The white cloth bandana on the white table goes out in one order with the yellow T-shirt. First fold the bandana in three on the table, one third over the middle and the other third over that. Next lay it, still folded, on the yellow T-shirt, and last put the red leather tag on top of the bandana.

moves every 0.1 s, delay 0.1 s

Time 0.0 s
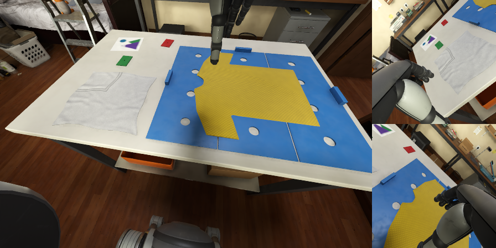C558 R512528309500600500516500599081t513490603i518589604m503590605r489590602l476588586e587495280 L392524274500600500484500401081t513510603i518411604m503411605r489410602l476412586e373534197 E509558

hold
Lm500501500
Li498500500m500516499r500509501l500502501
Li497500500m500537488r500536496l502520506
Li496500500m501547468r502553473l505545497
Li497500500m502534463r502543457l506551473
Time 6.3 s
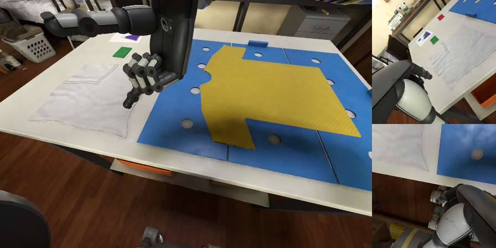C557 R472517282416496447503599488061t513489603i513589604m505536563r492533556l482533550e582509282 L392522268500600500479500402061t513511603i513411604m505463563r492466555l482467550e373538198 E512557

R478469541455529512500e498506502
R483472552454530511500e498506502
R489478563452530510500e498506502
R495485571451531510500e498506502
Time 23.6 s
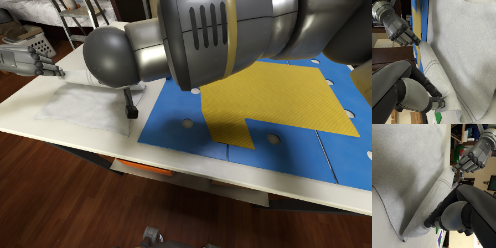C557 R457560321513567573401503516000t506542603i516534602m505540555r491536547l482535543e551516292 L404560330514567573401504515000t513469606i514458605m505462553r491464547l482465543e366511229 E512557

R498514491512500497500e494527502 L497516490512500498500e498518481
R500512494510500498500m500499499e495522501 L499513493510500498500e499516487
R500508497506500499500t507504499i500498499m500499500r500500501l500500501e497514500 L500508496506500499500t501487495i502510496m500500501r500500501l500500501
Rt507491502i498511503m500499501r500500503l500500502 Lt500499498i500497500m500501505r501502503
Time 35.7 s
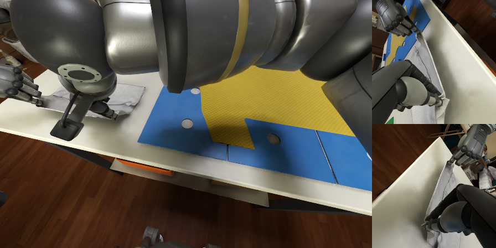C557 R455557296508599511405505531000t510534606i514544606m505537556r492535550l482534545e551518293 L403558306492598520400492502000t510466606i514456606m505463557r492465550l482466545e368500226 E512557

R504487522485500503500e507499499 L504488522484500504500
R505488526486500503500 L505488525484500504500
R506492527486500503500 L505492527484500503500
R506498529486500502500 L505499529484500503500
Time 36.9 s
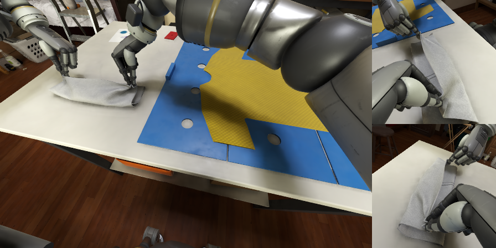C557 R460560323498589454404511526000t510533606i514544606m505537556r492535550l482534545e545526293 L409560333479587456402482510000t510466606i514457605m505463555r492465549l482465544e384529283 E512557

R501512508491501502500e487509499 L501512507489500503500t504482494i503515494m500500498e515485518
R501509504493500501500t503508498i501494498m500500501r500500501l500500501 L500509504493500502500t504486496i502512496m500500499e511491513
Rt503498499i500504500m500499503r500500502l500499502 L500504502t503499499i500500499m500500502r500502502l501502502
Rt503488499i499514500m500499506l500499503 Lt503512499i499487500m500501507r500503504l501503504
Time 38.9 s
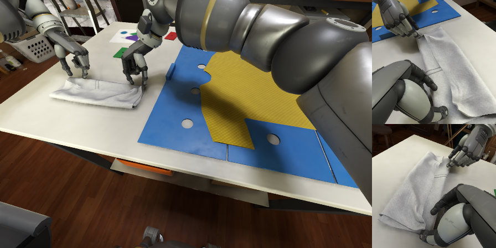C557 R461563331500594465404510527017t512518605i513560605m505537562r492534555l482533550e545525293 L410563340481592465402482508019t512482604i513439605m505463562r492466555l482467550e385524284 E512557

R505482509506506498500e507482500 L501494507506492499500t500502500
R507471505503507499500e510476499 L501491506502489500500
R510463500503507499500 L501487505502489500500
R521460494503507499500 L501482502502489500500
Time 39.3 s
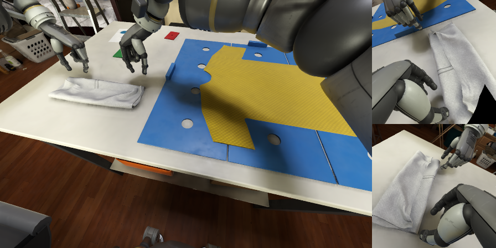C557 R464552333499596472408510537017t512518605i513560605m505537562r492534555l482533550e549515292 L411559343486594468402483494021t513484604i513438605m505463562r492466555l482467550e383523282 E512557

R533463489502507499500 L501481499502489500500
R544474486502507499500e548480488 L504483496502489500500
R550486485502507499500e554485483 L509486494502490500500
R553494484502507499500e556491479 L514492492503490499500
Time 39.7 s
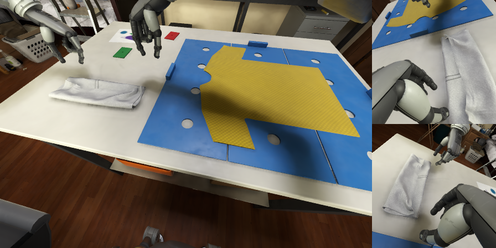C557 R481541328498597475412510547017t512518605i513560605m505537562r492534555l482533550e569507287 L413552342491595469404483478021t513484604i513438605m505463562r492466555l482467550e380521278 E512557

R554496484502507499500 L517498492502489499500
R554497484502507498500 L518501491502489500500
R554496484502507498500 L518501491502489500500
R554496484502507499500e545509470 L518500491502489500500
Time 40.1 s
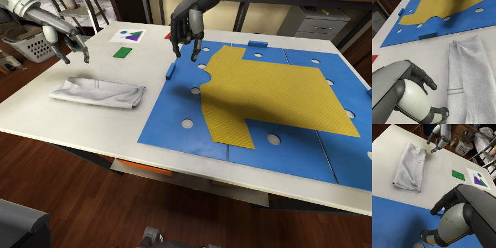C557 R504539321497598479418510556017t512518605i513560605m505537562r492534555l482533550e590506276 L420552338496596472409485462021t513484604i513438605m505463562r492466555l482467550e376522272 E512557

R554496485502507499500 L518501492502489500500
R554498485502507498500 L519502492502490500500
R554497484503507498500 L518501491502490499500
R554496483502507499500e534504458 L518500491503489499500
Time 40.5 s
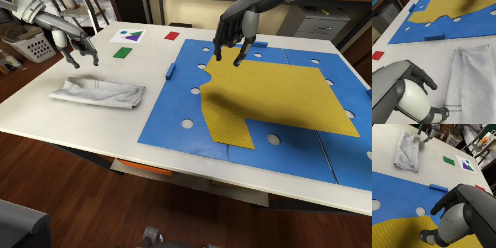C557 R527538314497599484425508565017t512518605i513560605m505537562r492534555l482533550e608510261 L428552335500597474416486448021t513484604i513438605m505463562r492466555l482467550e374522267 E512557

R554497484502507499500e531502455 L519501491503489500500
R553497484502507499500e527510457 L519501491502489500500
R553497483502507498500e523514458 L518501491502489500500
R553499482502507498500 L518501492502490500500
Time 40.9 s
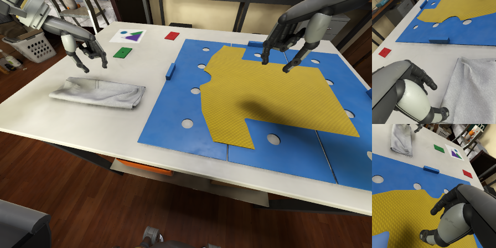C557 R550536307497599487432507573017t512518605i513560605m505537562r492534555l482533550e620514242 L436553331504597478425488434021t513484604i513438605m505463562r492466555l482467550e372522264 E512557

R552498480503507499500 L518500492502490500500
R552499478502507499500 L518501491502489500500
R552500478502507498500 L519501491502489500500
R552500479502507498500 L519501491502489499500
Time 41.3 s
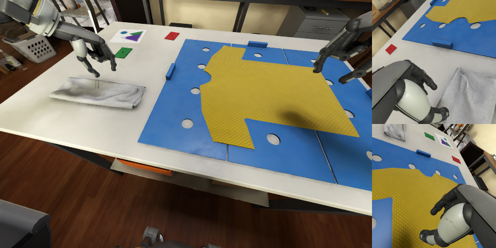C557 R573536299497600491440505580017t512518605i513560605m505537562r492534555l482533550e626518222 L444553327507598482437491423021t513484604i513438605m505463562r492466555l482467550e371522263 E512557

R552500478502507499500 L519501491502490499500
R551499478503507499500 L519501491502490500500
R551500478503507499500 L519501491502489500500
R552500478502507498500 L518501491502489500500
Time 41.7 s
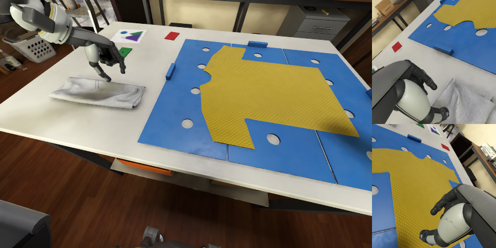C557 R595536289498600496449503586017t512518605i513560605m505537562r492534555l482533550e627520202 L452554324510599487449494414021t513484604i513438605m505463562r492466555l482467550e372522264 E512557

R551500478502508498500 L518502492502489500500e504496509
R549500479502508499500e495505470 L517504493502489500500e505496509
R546500481502507499500 L514507493502489500500
R538500484502504499500 L509510496502489500500
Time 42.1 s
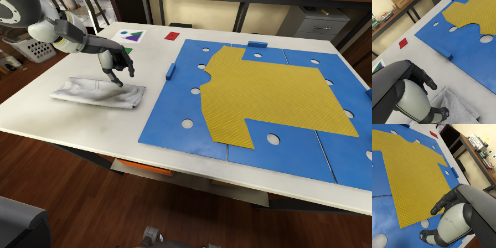C557 R615536281499600499459501591017t512518605i513560605m505537562r492534555l482533550e625522189 L459555320512599491464496407021t513484604i513438605m505463562r492466555l482467550e374521268 E512557

R530500487501502499500 L503510498502489500500
R521499491 L500508499502490500500
R514500495 L500506500502490500500
R506501498 L501503500
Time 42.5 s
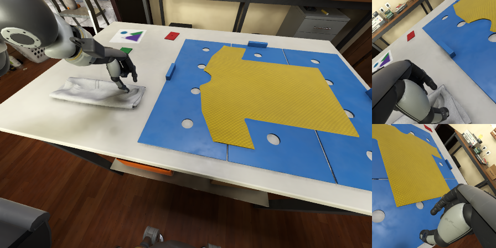C557 R625536276500600500461500592017t512518605i513560605m505537562r492534555l482533550e624523186 L460559320513599496478499402021t513484604i513438605m505463562r492466555l482467550e375522270 E512557

L500501500501498500500
hold
R500500500
L500501500
L498505498
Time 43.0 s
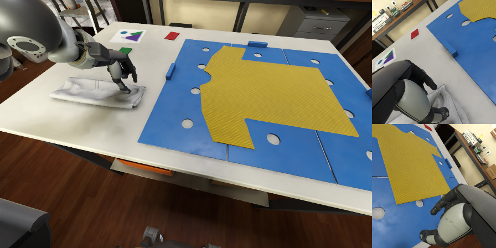C557 R626536276500600500461500592017t512518605i513560605m505537562r492534555l482533550e624523186 L460559320513599498480500402021t513484604i513438605m505463562r492466555l482467550e375522270 E512557

L495511497
L494515497499499499500
L494517498
L495516498
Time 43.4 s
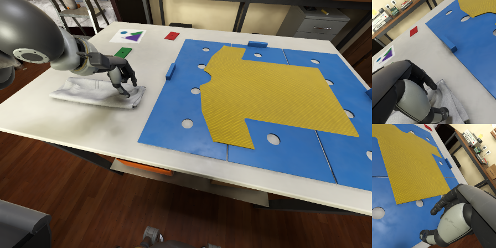C557 R626536276500600500461500592017t512518605i513560605m505537562r492534555l482533550e624523186 L458564319514599497481500402021t513484604i513438605m505463562r492466555l482467550e373524267 E512557

L497513498
L498509499
L499507500
L500505500500500499500
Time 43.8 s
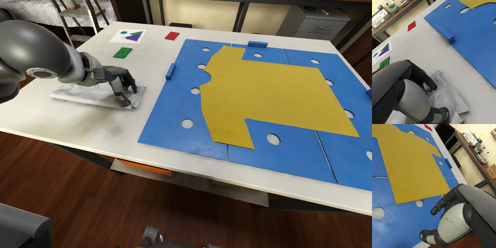C557 R626536276500600500461500592017t512518605i513560605m505537562r492534555l482533550e624523186 L457568319514599497481500402022t513484604i513438605m505463562r492466555l482467550e373525265 E512557

hold
Lt500497500i500503500
Lt500495500i500504500
Li500504500
Li500505500
Lt500496500i500505500
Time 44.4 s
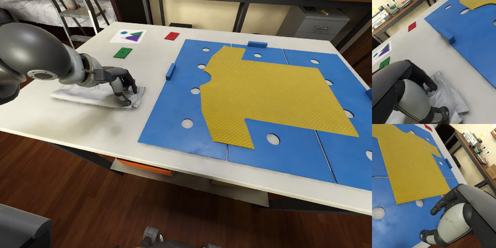C557 R626536276500600500461500592017t512518605i513560605m505537562r492534555l482533550e624523186 L457568319515599498481501402018t513482604i513440605m505463562r492466555l482467550e372525265 E512557

Li500505500
Lt500496500i500506500
Lt499496500i500506500
Lt499496500i500507500
Lt499496500i500507499
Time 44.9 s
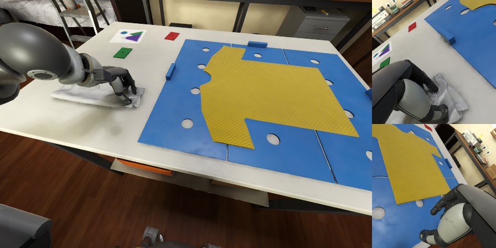C557 R626536276500600500461500592017t512518605i513560605m505537562r492534555l482533550e624523186 L457568319515599498481501402013t513479604i513444606m505463562r492466555l482467550e372525265 E512557

Lt500496500i501508499
Lt500496500i501507500
Lt500495500i501505500
Li501506500
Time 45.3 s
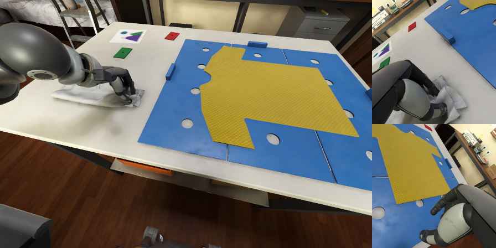C557 R626536276500600500461500592017t512518605i513560605m505537562r492534555l482533550e624523186 L457568319515599498481501402007t513477605i513451606m505463562r492466555l482467550e372525265 E512557

Lt499494500i501507499
Lt500499499i501507498
Li501508498
Lt500491498i501507498m500500499
